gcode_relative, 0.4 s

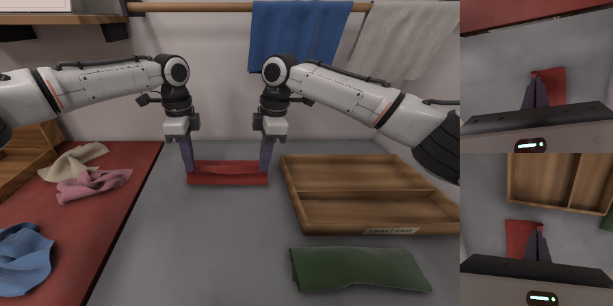R 557 -97 65, -3 3 -100, -100 0 3, 3. L 559 116 64, -3 -3 -100, 100 0 -3, 3. Base. Camera 157 0 413, 80 0 -60, 0 -100 0

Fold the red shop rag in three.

T1 G91 G1 X23.9 Y-0.2 Z-9.3 A0.1 B1.0 C0.1 S3.2
T2 G91 G1 X23.8 Y-0.9 Z-9.4 A0.3 B1.0 C0.0 S3.2
